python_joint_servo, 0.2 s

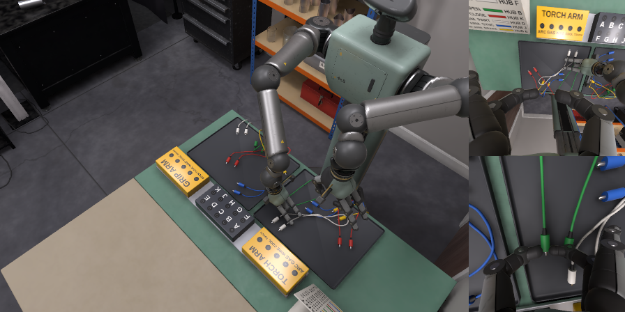R joints 95 -4 -128 67 -53 31 78, 537 36 10, -19 9 -98, 4 100 8, 8, tips 0 -15 129, 23 94 136, 0 10 129, -23 94 136. L joints 139 23 -135 83 -76 46 -132, 582 236 363, 0 0 -100, 0 -100 0, 22, tips 0 21 129, 23 -102 129, 0 -19 130, -23 -102 129. Torso joints 805. Base. Camera 1116 421 1271, -39 -44 -81, -73 68 -1
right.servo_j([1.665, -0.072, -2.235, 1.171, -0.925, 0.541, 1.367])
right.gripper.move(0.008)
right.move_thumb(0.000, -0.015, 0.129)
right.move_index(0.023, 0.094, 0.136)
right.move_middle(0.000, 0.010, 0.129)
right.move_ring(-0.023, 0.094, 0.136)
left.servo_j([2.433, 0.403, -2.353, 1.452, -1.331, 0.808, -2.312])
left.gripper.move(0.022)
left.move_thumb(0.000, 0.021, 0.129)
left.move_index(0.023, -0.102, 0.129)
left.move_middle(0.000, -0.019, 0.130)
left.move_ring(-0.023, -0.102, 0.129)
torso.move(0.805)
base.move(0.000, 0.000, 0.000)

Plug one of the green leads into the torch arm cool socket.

right.servo_j([1.669, -0.076, -2.234, 1.174, -0.935, 0.544, 1.370])
right.gripper.move(0.000)
right.move_thumb(0.000, -0.009, 0.126)
right.move_index(0.023, 0.097, 0.133)
right.move_middle(0.000, 0.002, 0.126)
right.move_ring(-0.023, 0.097, 0.133)
left.gripper.move(0.033)
left.move_thumb(0.000, 0.027, 0.129)
left.move_index(0.023, -0.103, 0.129)
left.move_middle(0.000, -0.025, 0.130)
left.move_ring(-0.023, -0.103, 0.129)
